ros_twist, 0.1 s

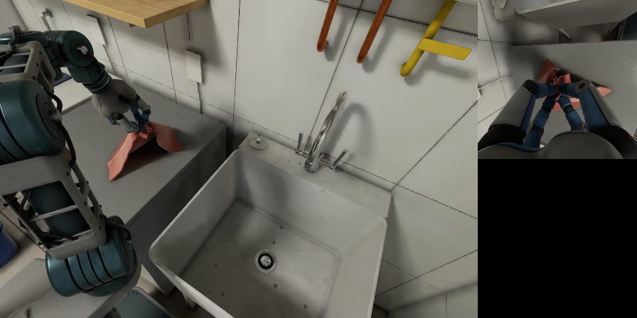R 543 206 486, 34 -7 -94, -63 72 -29, 8, tips 0 -14 158, 14 0 158, 0 14 157, -15 0 158. Camera 213 -312 959, 59 30 -75, 51 -86 6

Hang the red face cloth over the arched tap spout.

twist: {linear: {x: 0.024, y: -0.135, z: 0.200}, angular: {x: -0.08, y: -0.58, z: -0.21}}
gripper: {position: 0.000}
thumb: {thumb_x: 0.000, thumb_y: 0.000, thumb_z: 0.000}
index: {index_x: 0.000, index_y: 0.000, index_z: 0.000}
middle: {middle_x: 0.000, middle_y: 0.000, middle_z: 0.000}
ring: {ring_x: 0.000, ring_y: 0.000, ring_z: 0.000}
